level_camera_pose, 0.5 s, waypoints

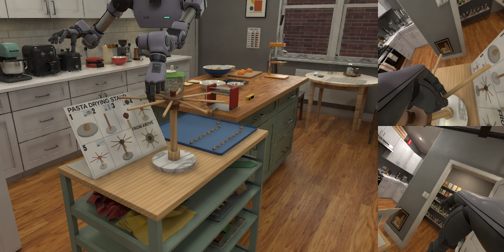R -596 141 1495, -3 78 -62, -24 -61 -75, 96, tips 15 -12 123, 26 105 124, 5 106 125, -16 106 122, -40 102 103. L -149 300 1168, -5 97 22, 9 -22 97, 5, tips 16 -36 125, 21 -56 126, 5 -56 125, -12 -43 56, -28 -41 51. Base. Camera 592, 0 34 94, 100 0 0
R351535624497578438476439425096t500500500i500500500m500500500r500500500l500500500 L463575542495597522509478597005t500500500i500500500m500500500r500500500l500500500 B500500500

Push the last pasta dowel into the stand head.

L468575542495597523512478597000t503482494i499512496m500506497
